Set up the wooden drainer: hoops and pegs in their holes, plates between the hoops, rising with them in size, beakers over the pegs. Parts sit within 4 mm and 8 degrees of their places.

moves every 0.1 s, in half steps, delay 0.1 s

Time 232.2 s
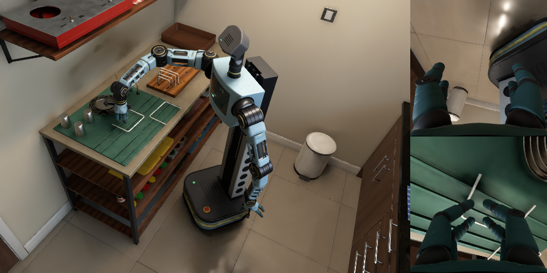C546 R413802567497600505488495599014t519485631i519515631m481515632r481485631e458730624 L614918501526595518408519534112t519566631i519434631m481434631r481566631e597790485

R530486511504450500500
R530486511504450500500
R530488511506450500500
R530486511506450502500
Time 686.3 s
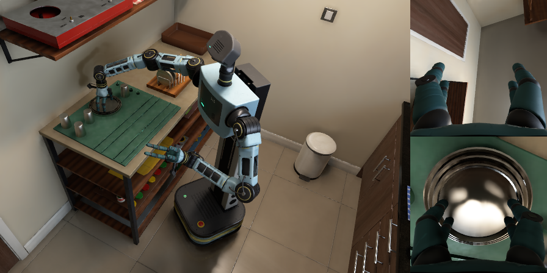C546 R376812609500600500516500599102t519439632i519557633m481557633r481443632e449734617 L474743461437433461576455454112t519566631i519434631m481434631r481566631e573776441

Rt500492498i500504499m500504499
Rt500496499i500509498m500508498r500499501
Ri500512496m500511496r500497500
Rt500497499i500513495m500512495r500495499
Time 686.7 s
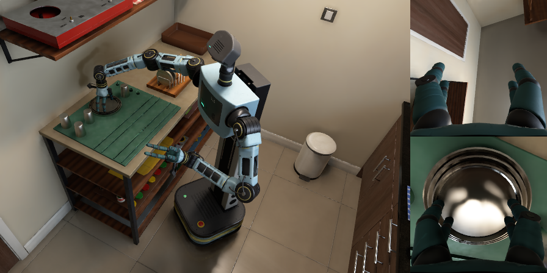C546 R376812609500600500516500599112t519433631i519561632m481561632r481442633e449734617 L474743461437433461576455454112t519566631i519434631m481434631r481566631e573776441

Rt500499499i500507497m500506498r500491497
Rt500496499i500508497r500489496
R504500502t500493497i500508497m500503500r500488495
Rt500490496r500493497
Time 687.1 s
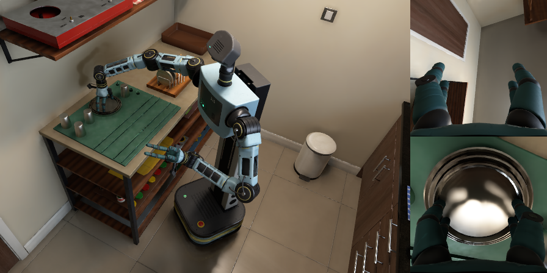C546 R376812609500600500516500599112t518435632i519564631m481564631r481434631e449734618 L474743461437433461576455454112t519566631i519434631m481434631r481566631e573776441

Rt500489495m500504499r500494498
R503498499t500487493i500510495m500508497r500496498
R503496499
R503490499
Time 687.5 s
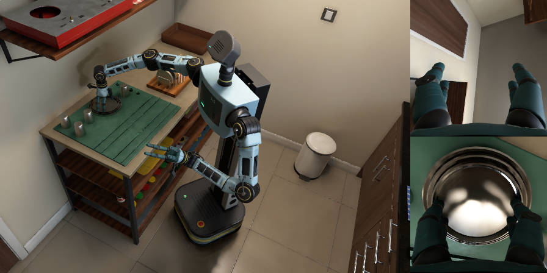C546 R376812609500600500516500599112t518433630i519563631m481563632r481433630e449734618 L474743461437433461576455454112t519566631i519434631m481434631r481566631e573776441

R503482499t500499499i500505498m500506497r500499500
R503472499t501498500i500505499m500508496r500502502
R503466499i500504499r500505503
R503462499t501495498i500504499m500510495
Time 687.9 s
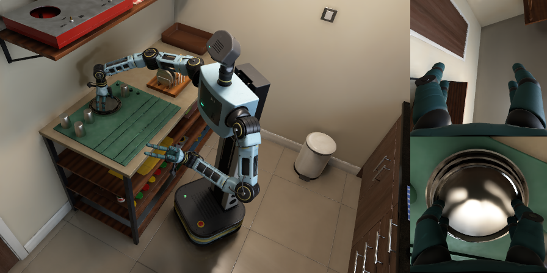C546 R376809609500600500516500599112t519435632i519564631m481564631r481435632e449733619 L474743461437433461576455454112t519566631i519434631m481434631r481566631e573776441

R503460499t501492497i500505499m500511495r500499500
R503464499t501489495m500511495r500496499
R504472497
R504480500
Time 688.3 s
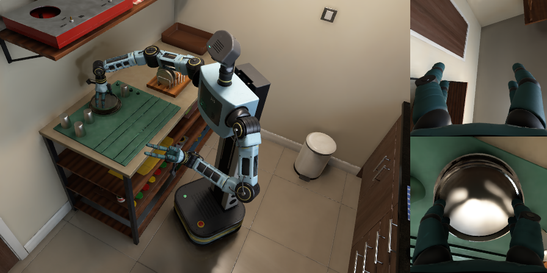C546 R376803609499600500516500599112t519435632i519564632m481564631r481435632e450731621 L474743461437433461576455454112t519566631i519434631m481434631r481566631e573776441

Ri500503498m500503500r500495497
Ri500505497
R503496499i500505497
Rt500493497m500510496r500496497
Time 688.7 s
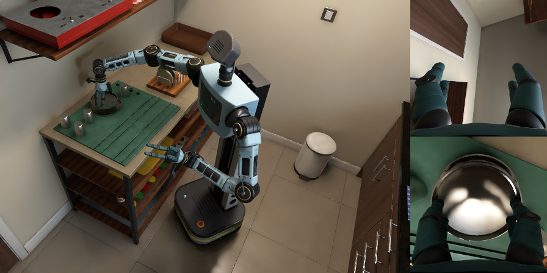C546 R376803609500600500516500599112t519432631i519562632m481561633r481432630e450730621 L474743461437433461576455454112t519566631i519434631m481434631r481566631e573776441

Rt500494497i500509496m500512495r500495497
R507496494t500495497i500512495m500511495
R526496473500504500500
R551496449500510500500i500504499m500504498r500499500
R574494422500514500500t500494497i500505499m500507497r500501502
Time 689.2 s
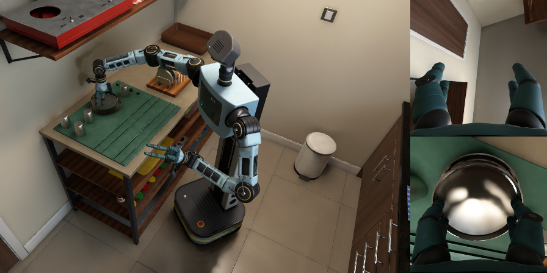C546 R377803607500600500517500599112t519434631i519563631m481563632r481434630e451730624 L474743461437433461576455454112t519566631i519434631m481434631r481566631e573776441

R590494408500516500500m500509495r500504502
R599494399498518499500i500508497m500510495r500503502
R603494396498518499500i500511495m500512494r500499499
R603494396499518497500i500511494m500511495r500496498
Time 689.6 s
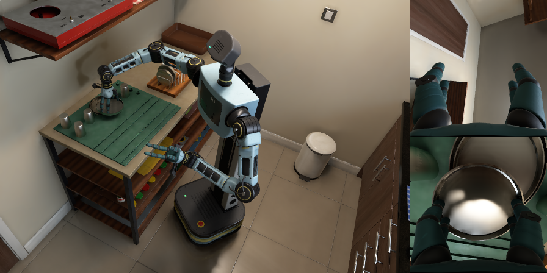C546 R391802592499600500526500597112t519435631i519564632m481564631r481436632e456728630 L474743461437433461576455454112t519566631i519434631m481434631r481566631e573776441

R603494396499518497500i500511495m500508497
R603494394499518497500i500501500m500501501
R603494394498518499500i500502499m500499501r500493497e489500486
R603494396498518499500i500504499m500500501r500492497e483502476
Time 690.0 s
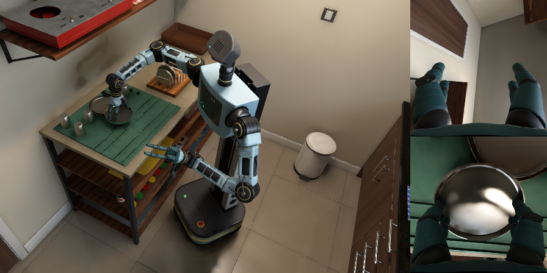C546 R407802574499600500536500593112t519435631i519564632m481564632r481435631e456728630 L474743461437433461576455454112t519566631i519434631m481434631r481566631e573776441

R598498401499518497500i500507497m500504499r500493497e477500469
R581514419499516497500i500512495m500508497e478510467
R560530440m500512495
R534544465i500513494m500511495
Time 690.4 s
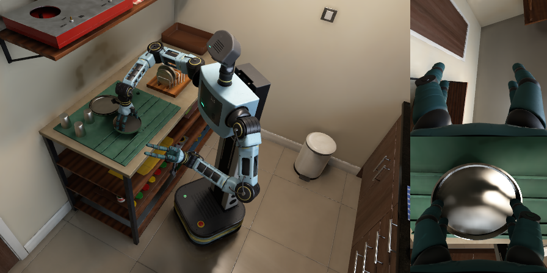C546 R423804558500600500545500589112t519433630i519563632m481563633r481433631e453729626 L474743461437433461576455454112t519566631i519434631m481434631r481566631e573776441

R517546484
R509538495500502500500
R505526498
R503514499i500504498m500504498r500497499
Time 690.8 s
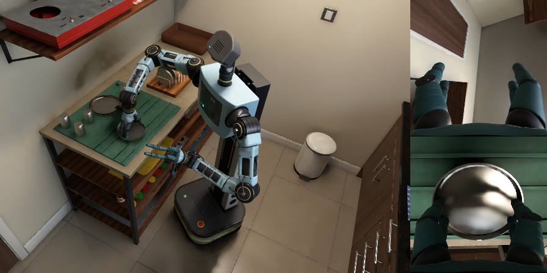C546 R424810556500600500546500589112t519434631i519564631m481564632r481434631e451732623 L474743461437433461576455454112t519566631i519434631m481434631r481566631e573776441

Ri500507497m500507497r500495498
R502502501i500509497m500509496
Rm500511495r500494498
Ri500510495m500512494
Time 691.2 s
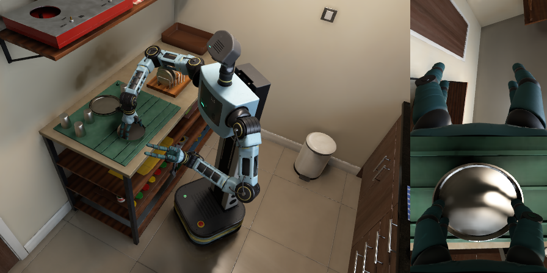C546 R424811556501600500547500589112t519434631i519564632m481564631r481434631e451732623 L474743461437433461576455454112t519566631i519434631m481434631r481566631e573776441

Ri500512495m500513494r500492497
Rt500512500i500490499m500489500r500511500
Ri500489499m500488500
Rt500512500i500488500m500487500r500511499
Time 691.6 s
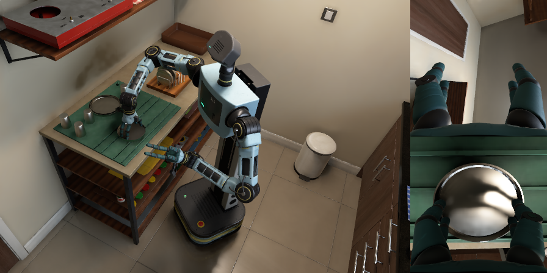C546 R424811556500600500547500589099t519443631i519558631m481558631r481441632e451732623 L474743461437433461576455454112t519566631i519434631m481434631r481566631e573776441

Rt500512500i500489500m500489500r500510499
Rt500512500i500488500m500489500r500510500
Rt500512500i500488500m500488500r500511500
Rt500512500i500489500m500488500r500512500
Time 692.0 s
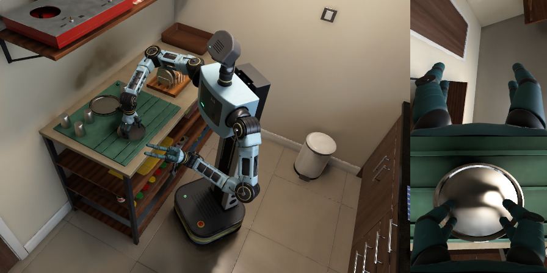C546 R424811556500600500547500589068t519459631i519543631m481543631r481455631e451732623 L474743461437433461576455454112t519566631i519434631m481434631r481566631e573776441

Rt500512500i500488500m500488500r500511500
Rt500512500i500488500m500488500r500511500
Rt500512500i500488500m500488500r500512500
Rt500512500i500488500m500488500r500512500
